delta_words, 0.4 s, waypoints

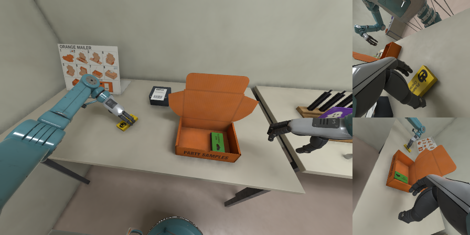R 353 334 199, 9 99 11, -78 0 62, 61, tips 15 8 124, 21 84 125, 4 85 126. L -272 466 423, 14 97 21, -84 0 55, 79, tips 15 1 124, 22 -93 125, 4 -94 125. Base. Head 5 47. Camera 501, 0 73 68, 100 0 0

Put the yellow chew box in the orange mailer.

R right 0 open 1t500500500i500500500m500500500 L down 19 tipaway 0 close 1t500499500i500501500m500501500
